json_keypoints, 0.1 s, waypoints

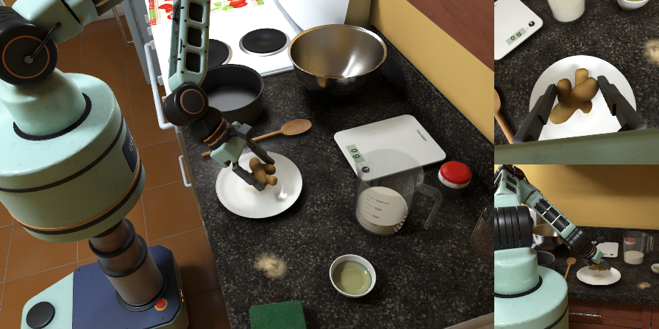R 454 -234 59, 58 -39 -72, -56 -83 1, 65. Camera 313 -808 743, 12 66 -74, 96 -26 -8
{"arm": {"points": [384.7, -186.7, 144.9, 477.5, -198.7, 58.6, 430.2, -269.0, 59.1]}}

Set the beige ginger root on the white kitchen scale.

{"arm": {"points": [392.8, -186.7, 161.8, 483.7, -202.2, 76.2, 441.4, -264.7, 75.8]}}
